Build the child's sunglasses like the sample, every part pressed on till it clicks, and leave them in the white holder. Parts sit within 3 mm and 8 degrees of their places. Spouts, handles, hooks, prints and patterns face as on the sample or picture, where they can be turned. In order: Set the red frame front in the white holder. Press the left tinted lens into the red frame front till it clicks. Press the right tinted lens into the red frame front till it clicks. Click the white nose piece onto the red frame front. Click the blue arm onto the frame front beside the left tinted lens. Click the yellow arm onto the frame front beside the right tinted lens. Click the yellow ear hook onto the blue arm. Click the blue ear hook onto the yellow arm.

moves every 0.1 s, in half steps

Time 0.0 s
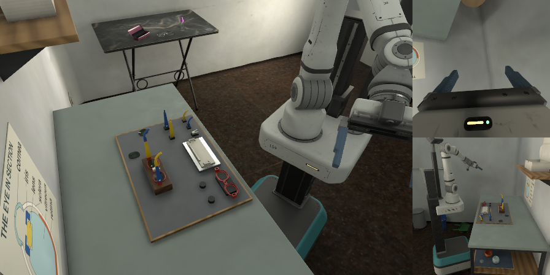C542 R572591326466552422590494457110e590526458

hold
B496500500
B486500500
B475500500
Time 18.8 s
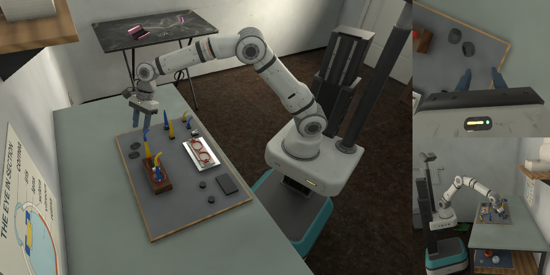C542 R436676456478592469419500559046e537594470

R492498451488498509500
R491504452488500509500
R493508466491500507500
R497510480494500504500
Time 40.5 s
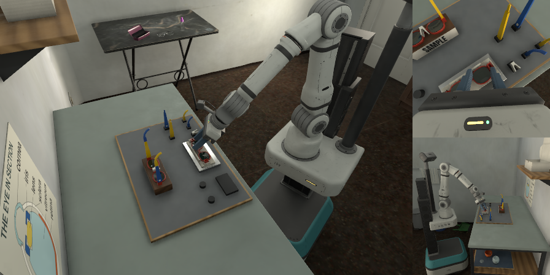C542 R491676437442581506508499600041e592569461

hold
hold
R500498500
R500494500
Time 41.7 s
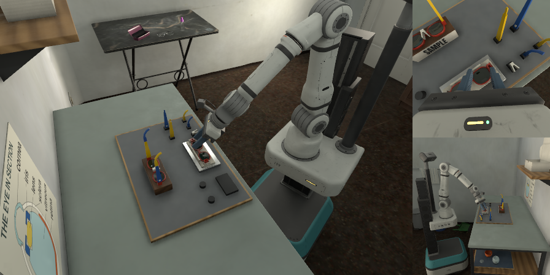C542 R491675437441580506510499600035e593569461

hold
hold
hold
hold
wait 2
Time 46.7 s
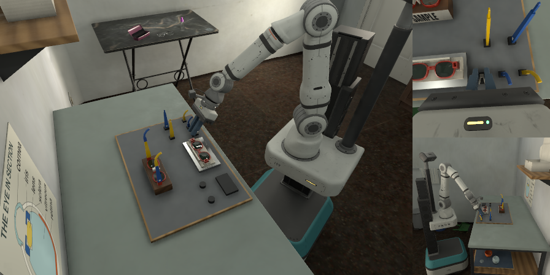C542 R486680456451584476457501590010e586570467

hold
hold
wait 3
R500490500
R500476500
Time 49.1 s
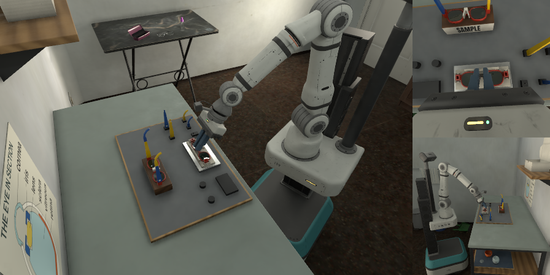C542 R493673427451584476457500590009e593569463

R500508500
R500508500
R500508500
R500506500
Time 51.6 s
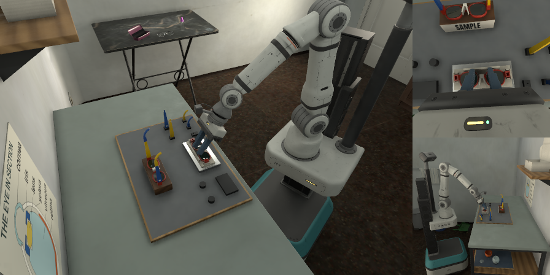C542 R493676427451584476457500590030e592569462

hold
R499494502
R497484503
R493474513
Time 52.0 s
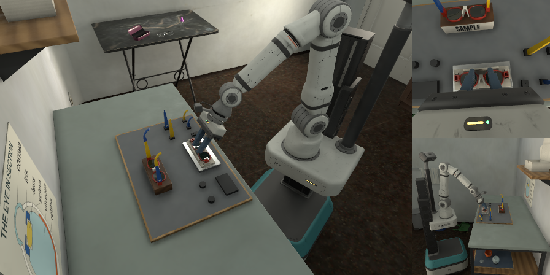C542 R492673428451584476457500590030e593569462

R487466525
R479464541499500502504
R469466559
R461472573
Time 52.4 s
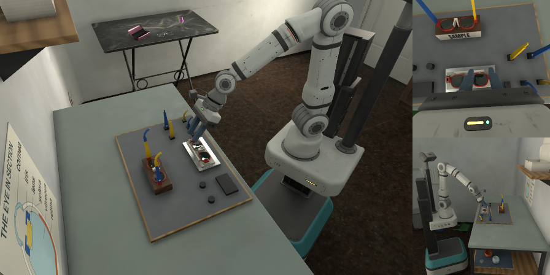C542 R487666438451584476456500590034e595569464

R454480583499502502500
R450488586
R450494588
R447502585499500502500
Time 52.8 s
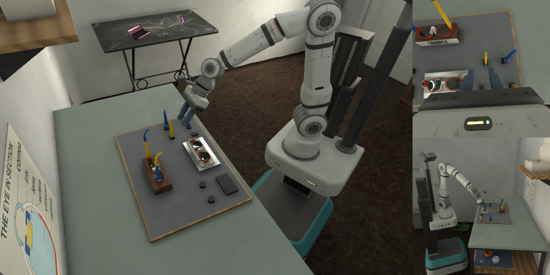C542 R476664456450583475457501590034e588569466

R447508579
R450516565
R456522548
R465524528499502502500
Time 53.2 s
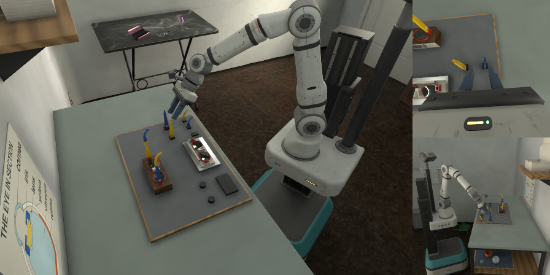C542 R466667468449583475457501590034e577572470

R476522513
R489514502
hold
hold
R500500500
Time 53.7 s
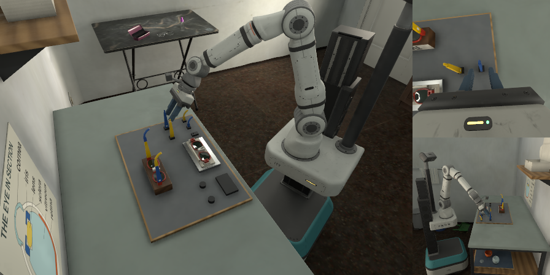C542 R463670469449582475457501590034e572574471

hold
R494508498
R486518493
R482526490
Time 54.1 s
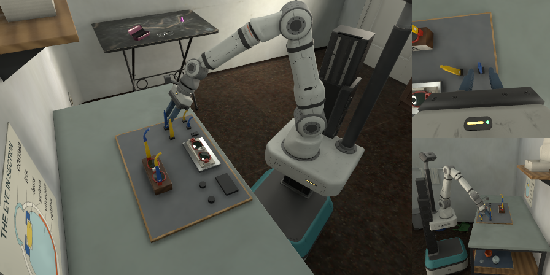C542 R461673468449582475457501591034e570574471

R484524490
R489518494
R492510497
R496506499
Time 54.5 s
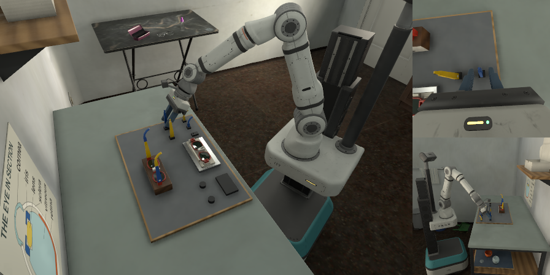C542 R459676467449582475457501591034e566576471

hold
hold
R500500500502500501466
hold
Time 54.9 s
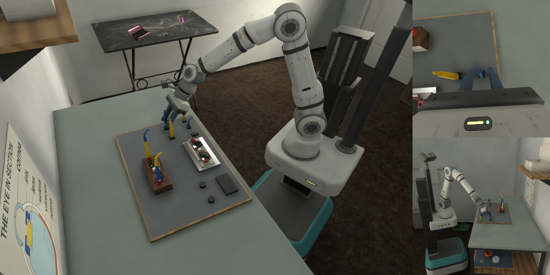C542 R459676467448582476457500590030e566576471

hold
hold
hold
hold
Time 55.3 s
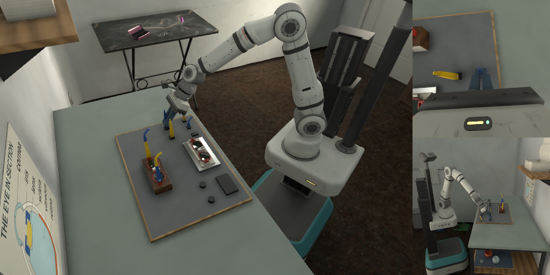C542 R459676467448582476457500590005e566576471

hold
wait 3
R502486501
R502472501
R513460500
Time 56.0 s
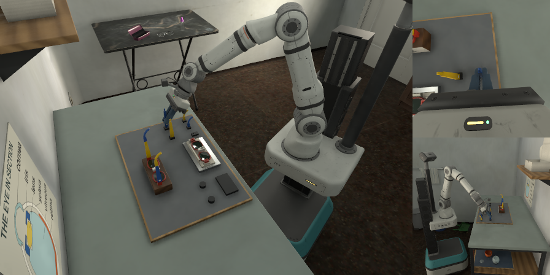C542 R459673467448582476457500590005e568575471

R525458496
R549464475
R568476452
R573482430
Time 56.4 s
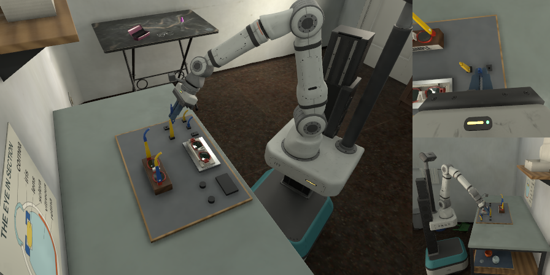C542 R469666462448582476458500591005e580571468

R571486419
R565490413498498499500
R562492409
R558496406
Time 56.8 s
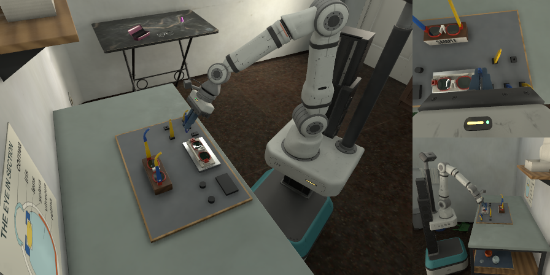C542 R483664444448582475457500590005e594569465

R555496405
R552498406
R548502411
R540506423
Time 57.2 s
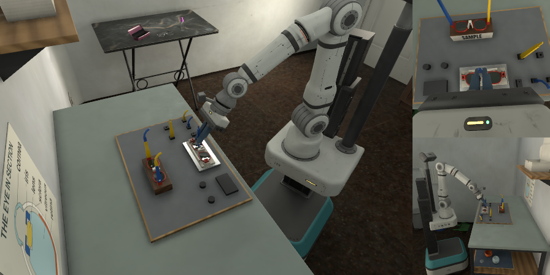C542 R495664425448582476457500590005e601568465

R531508437
R522510457
R514512473
hold
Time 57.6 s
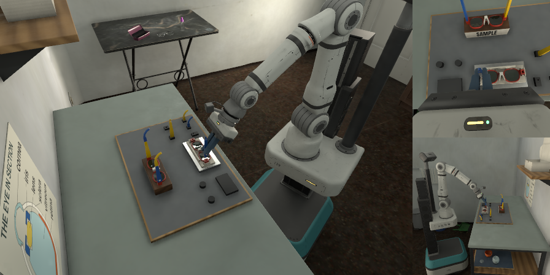C542 R500666415448582475457500590005e601568464

R501504496
R500500500
hold
hold
R499502502
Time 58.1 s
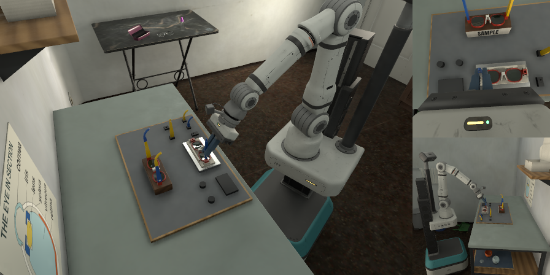C542 R500666415449582475457500590005e601568464

R500504500
R500506500501500498500
R500508500
R500510500
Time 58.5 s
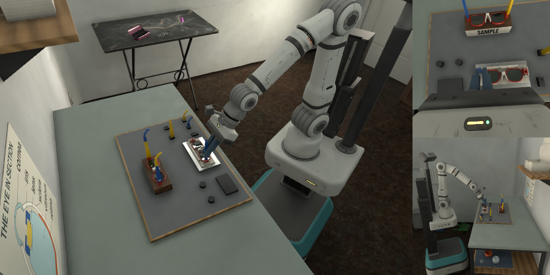C542 R500668415449583475457500590005e600568464

R500512500
R500510500
R500508500
hold
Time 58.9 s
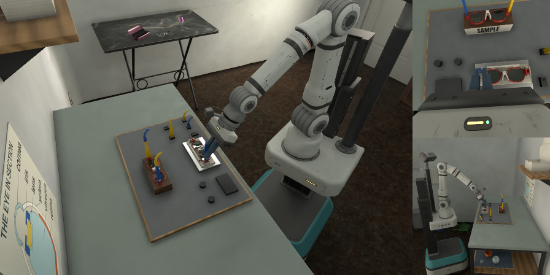C542 R500670415449583475457500590005e599568463

hold
R498510499
R496520499
R494528498
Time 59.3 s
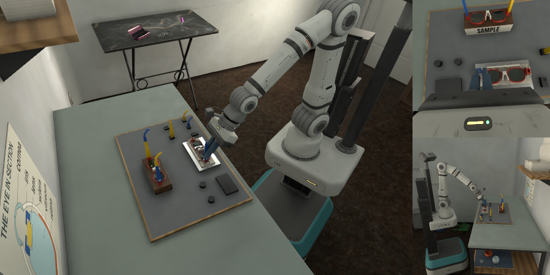C542 R500670414448582475457500590005e598568463

R494532498
R492534497
R492530497
R496522499
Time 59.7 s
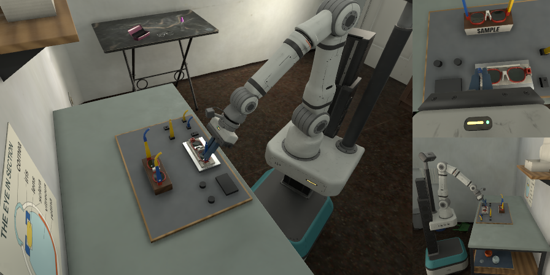C542 R500670414448582475457500590005e598568463

R498512499
R500506500
R500502500
R502500501
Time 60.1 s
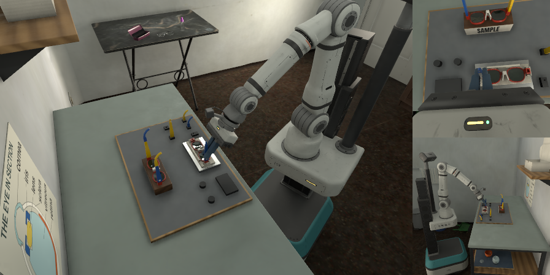C542 R500670414449582475457500590005e599568463

hold
hold
hold
R500500500500500500529
hold
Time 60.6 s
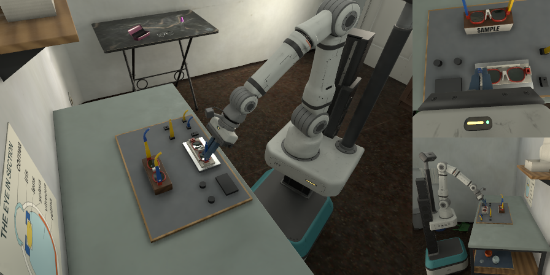C542 R500670415449582475457500590006e599568463

hold
hold
hold
hold
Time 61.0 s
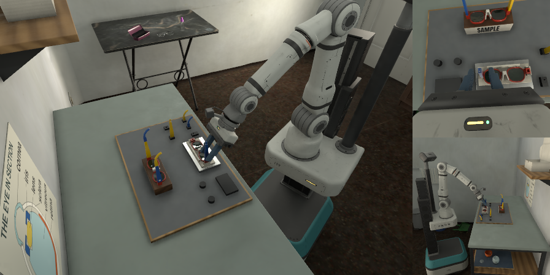C542 R500670415449582475457500590034e599568463

hold
R509496505
R520488509
R535480516
R541476523
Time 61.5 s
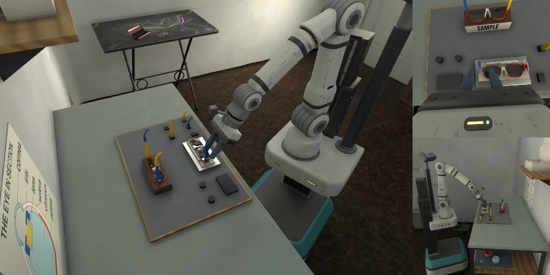C542 R504668416449582475457500590034e604568466

R530474542
R508472560
R477480572
R450488576
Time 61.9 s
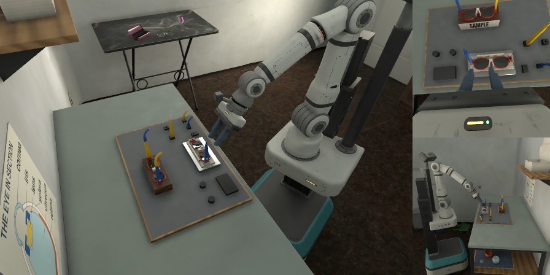C542 R506662428449582475457501590034e613568469

R431498575
R426502572
R423506568502502501500
R422510564
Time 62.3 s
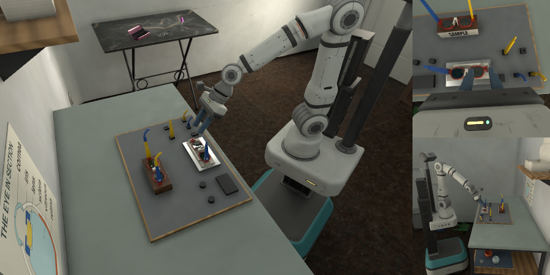C542 R491662443449582475457501590034e601568466

R423514558
R428518549
R437524535
R450524523
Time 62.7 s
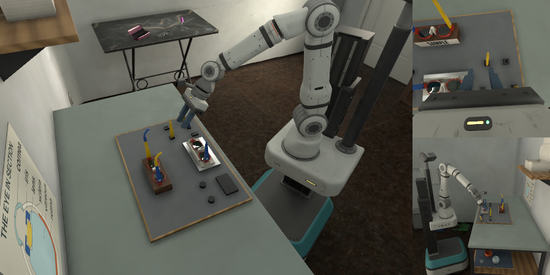C542 R475666453449583475457501590034e585570466

R466522511
R480518503
R492510499
hold
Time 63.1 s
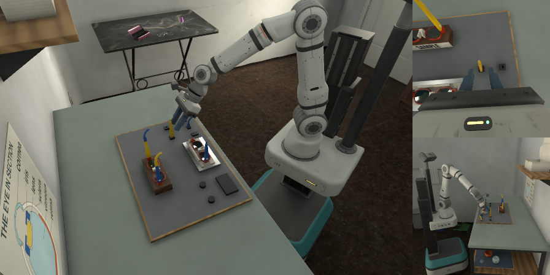C542 R470670454449582476458500591034e579572467

hold
hold
R491514495
R484526492500502500500
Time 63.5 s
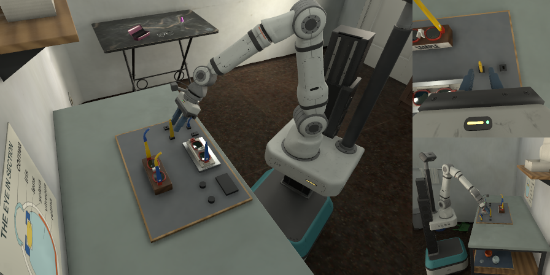C542 R469672454449582476458500591034e578572467

R482528491
R487520493
R491512497
R494508498
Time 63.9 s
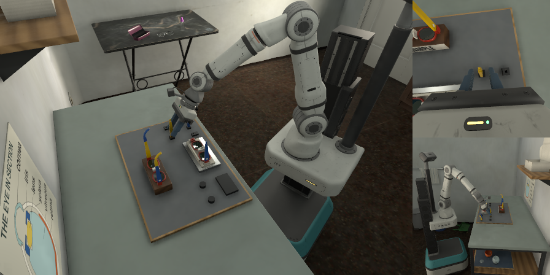C542 R466676452449582476458500591034e573573466

hold
hold
R500500500
R500500500501500498466
hold
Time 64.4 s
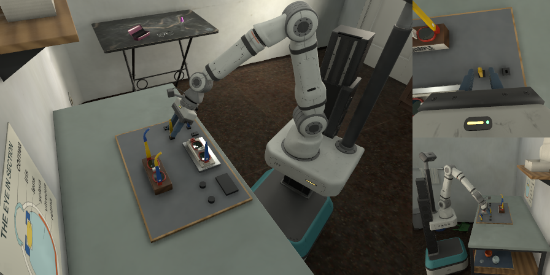C542 R466676452449583476458500591031e572574466

hold
hold
hold
hold
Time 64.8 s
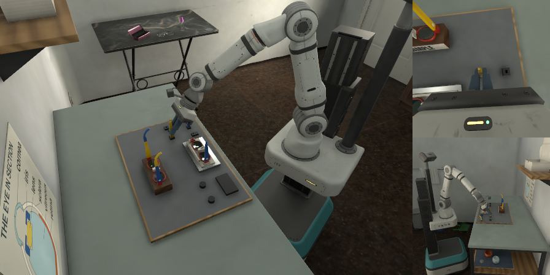C542 R466676452449583476458500591005e572574466

hold
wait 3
R500490500
R500476500
R502462501
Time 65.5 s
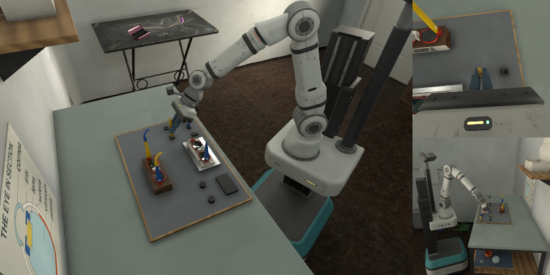C542 R466673452449583476458500591005e573573466

R508454496
R529456485
R555464471498498499500
R570476463
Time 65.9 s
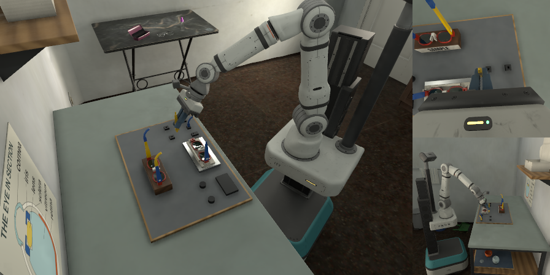C542 R474665448449583476458501591005e583570465

R570486463500498500500
R560498468500498500500
R547506474
R529512483500498500500
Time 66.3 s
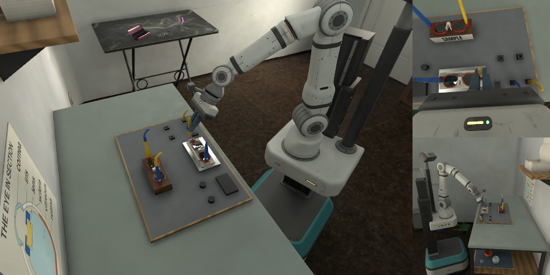C542 R486665442449583475457501590005e595569465

R516514491
R507510498
hold
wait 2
R500502500
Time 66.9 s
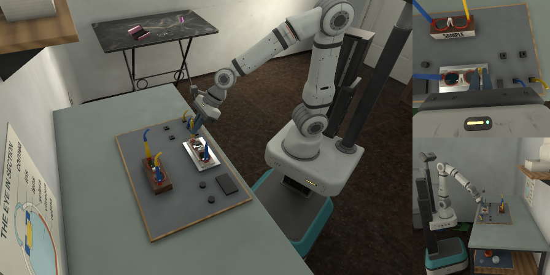C542 R488666442450583475456500590005e596568465

R499504497499500497500
R499508497
R500508500500500500500
R502510501
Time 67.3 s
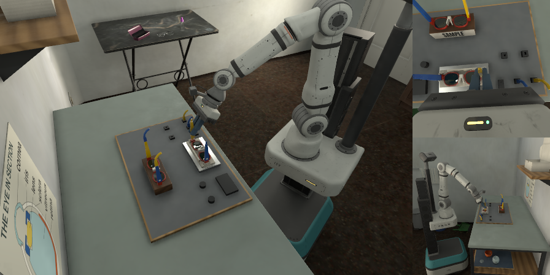C542 R488668441450583475456501590005e595569465

R500512500
R500510500
R500506500
hold
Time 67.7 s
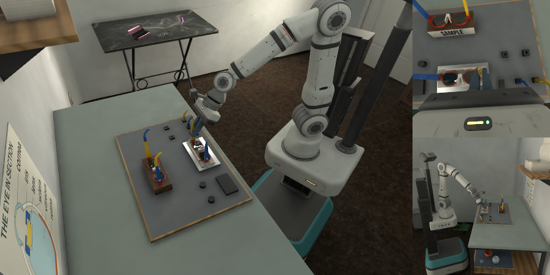C542 R488670442450583475456501590005e594569465

R500502500
hold
hold
R498512499
R496520499
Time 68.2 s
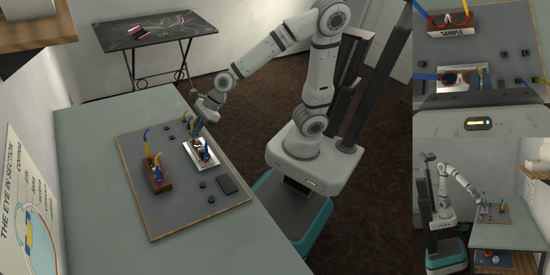C542 R488670442449582475456501590005e594569465

R494528498
R493532495
R493532495
hold
R495522496
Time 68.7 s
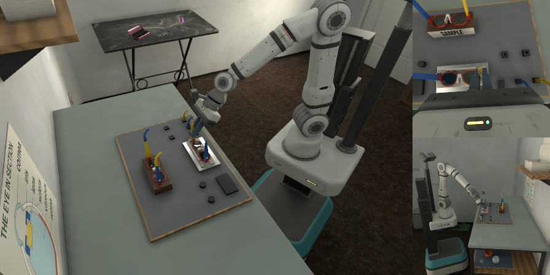C542 R488670442449582474456501590005e593569465

R499512497
R499506497
R500502500
hold
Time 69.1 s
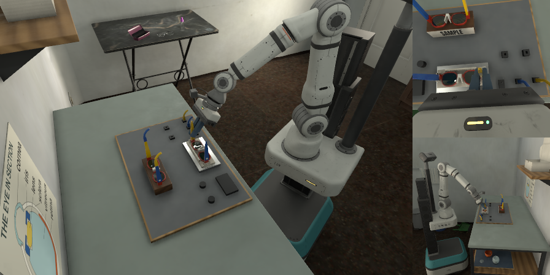C542 R488670442450583475456501590005e594569465

R500500500
hold
hold
R500500500500500500529
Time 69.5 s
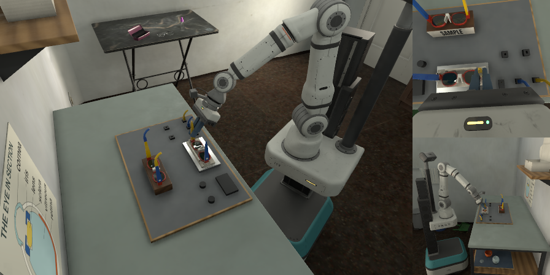C542 R488670442450583475456501590005e594569465

hold
hold
hold
hold
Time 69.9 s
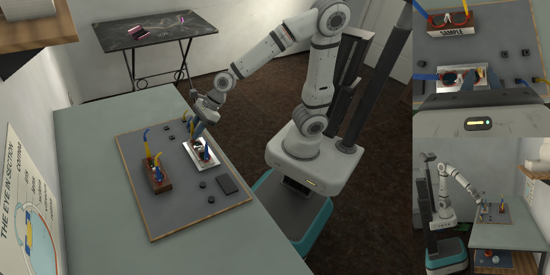C542 R488670442450583475456501590034e594569465

hold
R506498502
R515494505
R527486514
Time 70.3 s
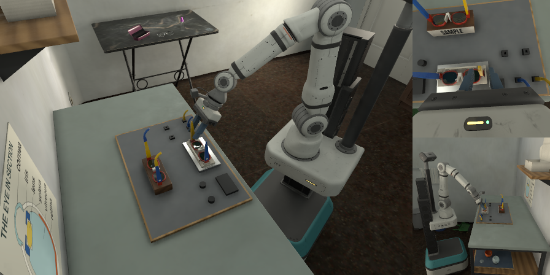C542 R489669442450583475456501590034e595569465

R538478520
R534472537
R514466562
R491470580
